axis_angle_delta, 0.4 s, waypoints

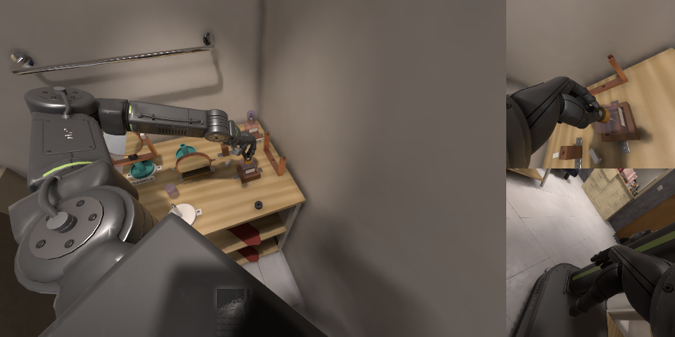R -7 -240 552, -3 13 -99, -93 35 7, 81, tips 13 -10 103, 18 89 104, 3 90 105, -11 90 102, -24 88 86. L 470 319 877, 1 0 -100, -98 22 -1, 5, tips 12 -30 104, 20 -47 105, 4 -49 104, -8 -36 47, -18 -35 43. Base. Head 35 51. Camera 110 43 1364, 51 36 -78, 57 -82 0

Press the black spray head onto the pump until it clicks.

right position: 0.0 0.0 0.0
left position: 0.0 0.1 -0.4; rotation: -0.02 0.99 0.11 0.5; gripper: 0.0; thumb: 0.1 0.0 0.0; index: 0.0 0.0 0.1; middle: 0.0 0.1 0.0; ring: 0.0 0.0 0.0; little: 0.0 0.0 0.0
base: 0.0 0.0 0.0
head: -0.2 0.0
